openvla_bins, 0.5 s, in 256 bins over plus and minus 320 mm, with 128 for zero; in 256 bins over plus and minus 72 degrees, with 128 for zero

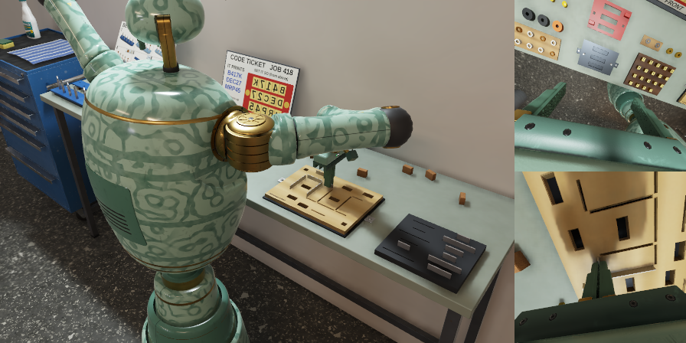R 218 32 1383, 4 84 54, -66 42 -62, 1. L -340 -410 1514, 4 84 54, 83 28 -49, 110. Base. Camera 1692, -3 -84 -54

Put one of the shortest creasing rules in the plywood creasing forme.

128 128 128 127 128 128 30 128 128 128 128 128 128 255 128 128 128
